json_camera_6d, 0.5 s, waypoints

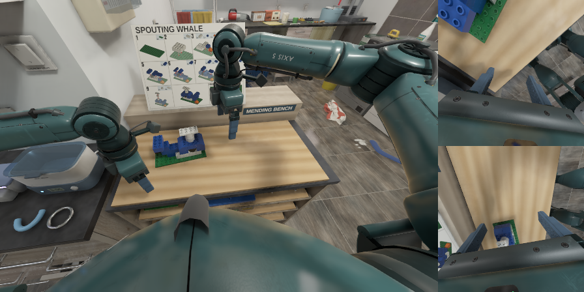R 22 -74 461, 0 67 75, 27 72 -64, 110. L -215 91 417, 0 67 74, 62 59 -52, 70. Base. Head -7 48. Camera 465, 0 -67 -74
{"right": {"position": [0.022, -0.074, 0.461], "rotation": [0.962, -0.202, 0.183, 0.272, 0.719, -0.640], "gripper": 0.110}, "left": {"position": [-0.215, 0.091, 0.417], "rotation": [0.785, -0.460, 0.415, 0.620, 0.585, -0.523], "gripper": 0.070}, "base": [0.000, 0.000, 0.000], "head": [-0.131, 0.839]}

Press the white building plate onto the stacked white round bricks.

{"right": {"position": [0.037, -0.075, 0.456], "rotation": [0.965, -0.199, 0.171, 0.263, 0.717, -0.646], "gripper": 0.110}, "left": {"position": [-0.215, 0.090, 0.417], "rotation": [0.785, -0.462, 0.414, 0.620, 0.585, -0.523], "gripper": 0.070}, "base": [0.000, 0.000, 0.000], "head": [-0.130, 0.838]}
